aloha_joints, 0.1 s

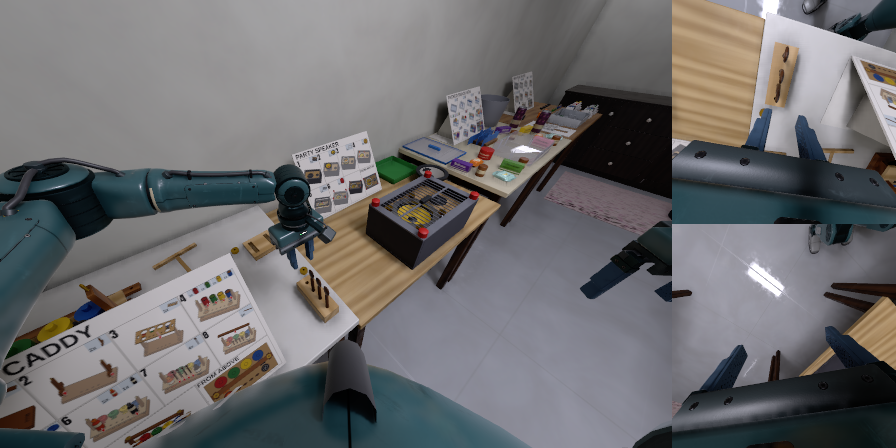R joints 25 106 -27 115 103 -83 17, 325 -462 284, 0 0 -100, 0 100 0, 110. L joints 88 30 -99 97 87 -81 110, 457 101 174, -1 0 -100, -67 74 1, 34. Torso joints 472. Base. Camera 113 3 606, 74 3 -67, 4 -100 0
[1.534, 0.521, -1.727, 1.695, 1.527, -1.410, 1.911, 0.31, 0.438, 1.848, -0.473, 2.001, 1.790, -1.450, 0.293, 1.00, 0.472, 0.000, 0.000, 0.000]

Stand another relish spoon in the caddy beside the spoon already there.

[1.497, 0.468, -1.730, 1.674, 1.491, -1.388, 1.949, 0.31, 0.438, 1.848, -0.474, 2.001, 1.791, -1.449, 0.294, 1.00, 0.472, 0.000, 0.000, 0.000]
